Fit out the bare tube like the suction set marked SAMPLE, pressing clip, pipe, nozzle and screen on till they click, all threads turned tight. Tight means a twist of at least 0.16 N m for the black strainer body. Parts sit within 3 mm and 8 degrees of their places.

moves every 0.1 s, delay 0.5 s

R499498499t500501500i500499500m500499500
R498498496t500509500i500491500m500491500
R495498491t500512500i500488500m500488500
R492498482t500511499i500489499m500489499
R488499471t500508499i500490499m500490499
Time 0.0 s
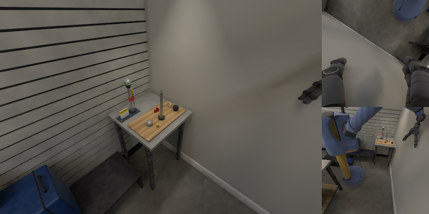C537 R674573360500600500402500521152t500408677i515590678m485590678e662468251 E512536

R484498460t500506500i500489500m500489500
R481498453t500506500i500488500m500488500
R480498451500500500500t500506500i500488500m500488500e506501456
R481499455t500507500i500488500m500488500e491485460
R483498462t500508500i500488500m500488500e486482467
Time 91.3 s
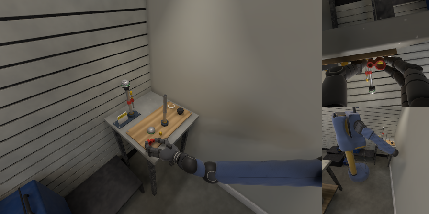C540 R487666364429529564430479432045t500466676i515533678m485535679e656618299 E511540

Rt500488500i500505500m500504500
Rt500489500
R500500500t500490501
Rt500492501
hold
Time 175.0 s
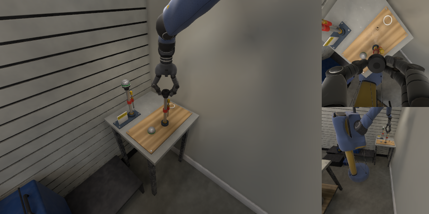C541 R507604406500600500600500499042t500469676i515534677m485533677e562458323 E511540

R498499499499555500500
R499499499499555500500e515521513
R499499500499555500500
R499499499500554500500
R500499499500553500500e513521512
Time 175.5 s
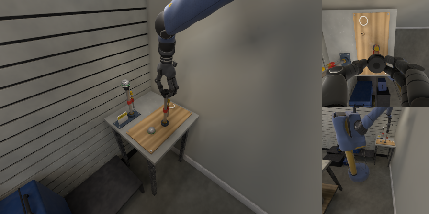C541 R507604406500600501563501422042t500469676i515534677m485533677e573465328 E511540

R500499499499552500500
R499499499499552500500
R499499498499552500500e509520510
R499499498499552500500
R499499498499552500500e509520509
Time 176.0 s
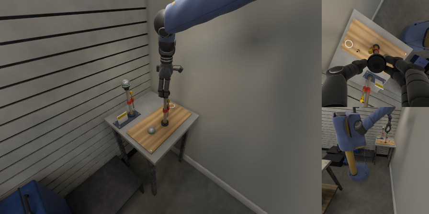C541 R507604406500600501459501409042t500469676i515534677m485533677e584477335 E511540

R499499499500553501500
R499499498500552501500e509519509
R499499498500551501500
R498499498500550501500
R498499499500550501500e506518507
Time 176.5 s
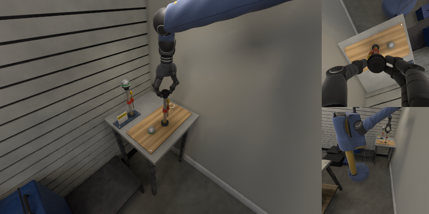C541 R508604406500600500404500471042t500469676i515534677m485533678e589484338 E511540

R498499499500550501500
R498499498500543500500e501505502
R498499498500534500500e496492497
R498499499500522500500e495488495
hold
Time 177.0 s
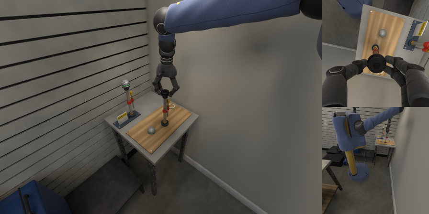C541 R508604405500600500420500560042t500469676i515534678m485533678e594494342 E511540

hold
Rt500519494i500488497
hold
Rt500516495i500489497m500487497
Rt500505501i500501502m500498502
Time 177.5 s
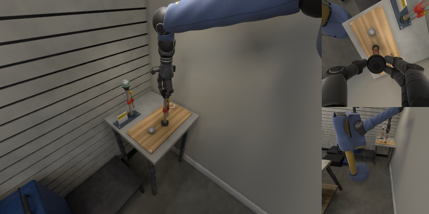C541 R507604405500600500468500595042t500468676i515532677m485533678e593493342 E511540

Rt500479507i500519505m500517505
Rt500452504i500537505m500536505
Rt500448499i500550499m500553498
Rt500461494i500540495
Rt500483496m500523495
Rt500492498
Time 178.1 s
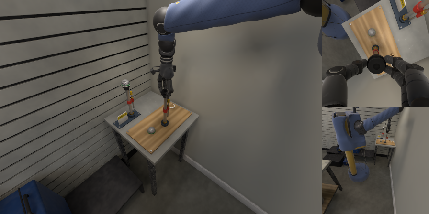C541 R508604405500600500468500595049t500465679i515537680m485537680e593493342 E511540

Rt500496498
R499497499
R499492499t500499499i500501500e497493497
R498486499t500506500i500494500m500494500e496486494
R498480498t500513500i500488500m500488500e495483492
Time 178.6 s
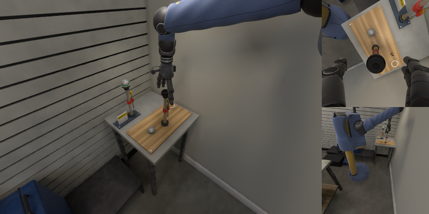C541 R508604405500600500469500595152t500410678i515589678m485589679e593493342 E511540

R499478501t500512500i500488500e492479491
R501482507t500510500i500489500m500490499e489480491
R504490516500499500500t500507500i500489500m500490499e488490497
R507500529500498500500t500506500i500489500m500489500e488504505
R511508540500497500500t500506500i500489500m500488500e485512511
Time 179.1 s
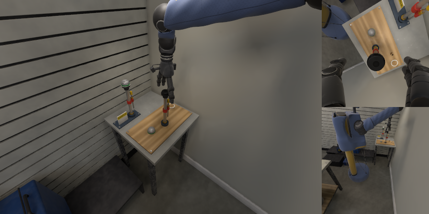C541 R508599405500600500469500595146t500414677i515583678m485584679e592487339 E511540

R514516546501496500500t500507500i500489500m500488500e482518515
R514522547501495500500t500507500i500489500m500488500e482526518
R513527546501495500500t500508500i500489500m500488500e482533521
R512533543501495499500t500508500i500488500m500488500
R512538540502495499500t500509500i500488496m500488496
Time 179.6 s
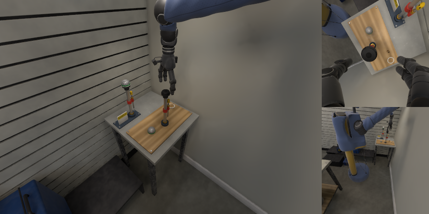C541 R510595415500600499467500594119t500427677i515567678m485569678e587482338 E511540

R510542535502495500500t500509499i500488490m500488490
R508547529502495500500t500510500i500494494m500494494
R507551524502495499500t500509500i500496494m500496494e483541516
R503554517502495499500t500512493e487542514
R501554510t500509493i500500499m500499499e493544513
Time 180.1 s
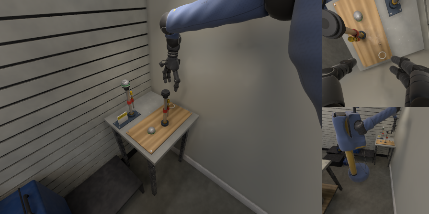C541 R519612441500600499458501591086t500439677i515548677m485548677e575499348 E511540

R500552503501498500500t500505501i500496498m500496498
R500547500t500501499i500500499m500500499e501542509
R499538498t500504497i500499500m500499500e503538507
R499529498t500510494i500495499m500495499
R498517499t500501495i500501500m500501500
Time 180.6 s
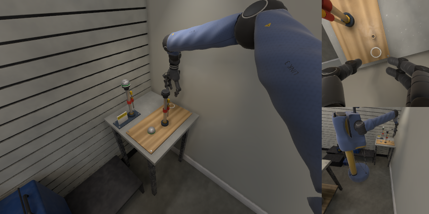C541 R522636452500600499451501587062t500455673i515539668m485539668e569514355 E511540

R499510499t500497497
Rt500495498
Rm500502500
hold
R499499499
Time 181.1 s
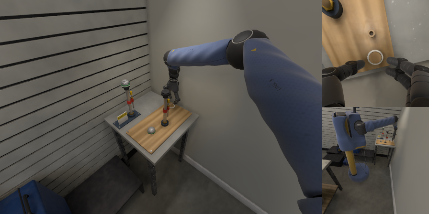C541 R522657453500600500450500587050t500463668i515536667m485536667e570532358 E511540

hold
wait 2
R498503498
R498508498
R498514498
R498517498
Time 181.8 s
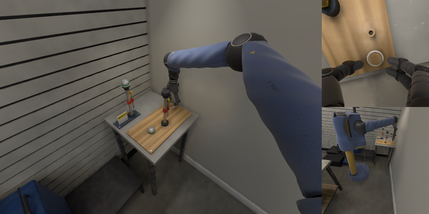C541 R522659453500600500450500587057t500459666i515539668m485539667e570534359 E511540

R498517498
R499513498
R499507499
R499504499
R499502499
hold
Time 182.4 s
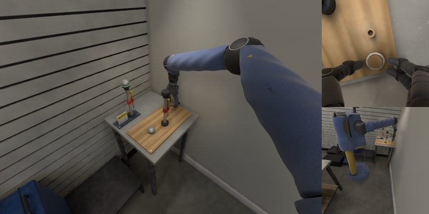C541 R522664452500600500450500587057t500459666i515539668m485539667e569538359 E511540

Rt500503498i500496494m500496494
Rt500506493i500496493m500495493
Ri500496494m500496494
Ri500496498m500496498
Rt500498503i500496499m500496499
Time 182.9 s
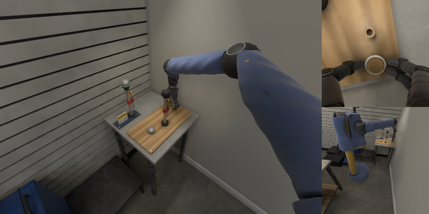C541 R522669452500600500450500587057t500459665i515539668m485539667e569542360 E511540

Rt500496506i500496500m500495500
Ri500494500m500500499
hold
Ri500499500m500499500
Rt500506495i500499499m500497500
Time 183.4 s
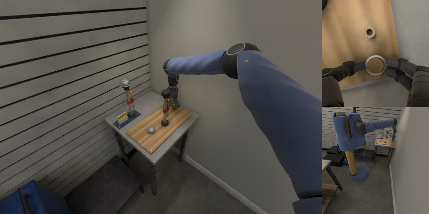C541 R522669452500600500450500587046t500465659i515533661m485533660e569542360 E511540

Ri500498498
Rt500505495m500497499
Rt500503498i500497499m500497499
hold
hold
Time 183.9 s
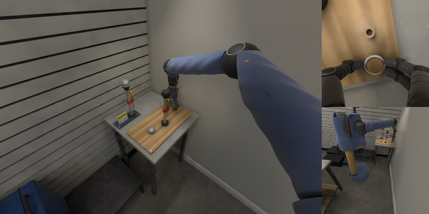C541 R521669452500600500450500587047t500461664i515529661m485532660e569542360 E511540

R499498499
R499497499
R499495499
R500492499
R500484499
R499476498
R498465498501500500500e502479497
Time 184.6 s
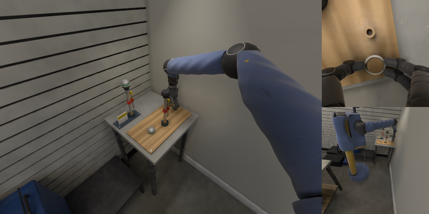C541 R522669452500600500450500587044t500464660i515529660m485531660e569542360 E511540

R498456496501500501500e506471495
R498448495501500501500
R497446492501500501500
R496445489501500501500
R496445486502500501500e514467489
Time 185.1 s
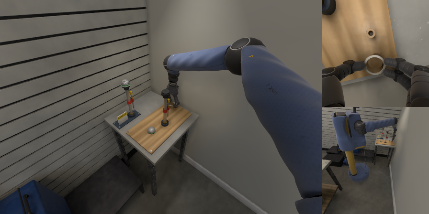C541 R521659452500600501450499587044t500464660i515529660m485531660e571535359 E511540

R494447483502500502500i500497498m500497498e515467488
R493448480e514469487
R491449475501500502500e515470487
R490453472501500501500e516472485
R489456467501500501500e518474484
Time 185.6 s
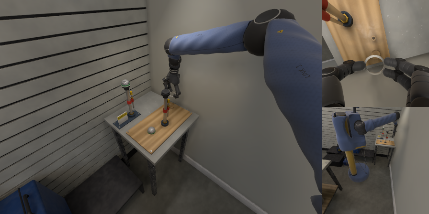C541 R520632448498600505450495586044t500463660i515529660m485531660e580515353 E511540

R487459463501500502500e518477485
R486464459501500502500e519478484
R485470457
R485478457500500501500
R486486460500500501500
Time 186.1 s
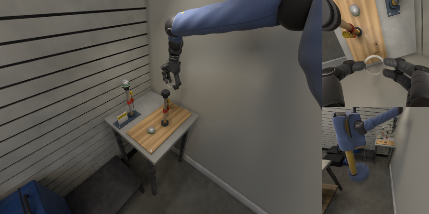C541 R516607435495599509450490586043t500463660i515528659m485530659e590498345 E511540

R488495466500500501500
R490500473e507499497
R494503483
R495504490
hold
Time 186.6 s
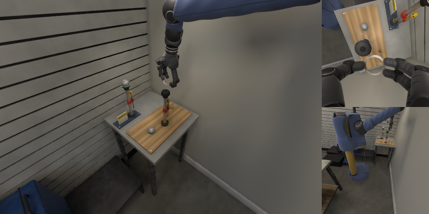C541 R510593415493599512451486586043t500463660i515528659m485529659e599489338 E511540

hold
hold
hold
hold
hold
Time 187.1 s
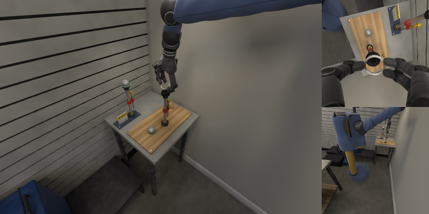C541 R507594405492599512451486586043t500463660i515528659m485529659e602488336 E511540

hold
R499503499499500499500
R499507499497500499500
R499511499496500498500
R500512500496500497500
R500511500497500498500
R499508499
R499505499
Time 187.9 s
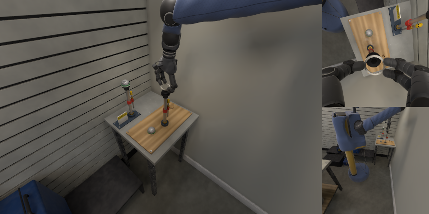C541 R507595405493599510451487586043t500463660i515528659m485529659e602488337 E511540

R499502499
R498501500
R497501501
R497502501
hold
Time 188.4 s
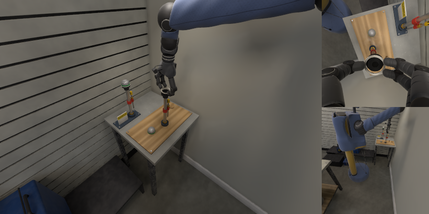C541 R507601405495600505450493587043t500463660i515528659m485529659e599491339 E511540

R499501499
R500501498e498500501
R499502498497500498500e488496502
R498501499494500496500e476492503
R498502500492500495500e470492504
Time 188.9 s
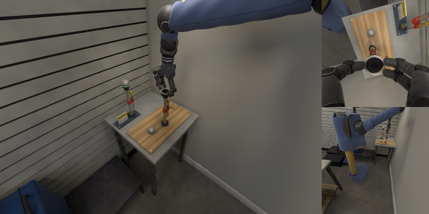C541 R507602406495600505450493587043t500463660i515528659m485529659e598492340 E511540

R498501500493499496500e471492503
R499500499496500497500
hold
R499499499500500500500
hold
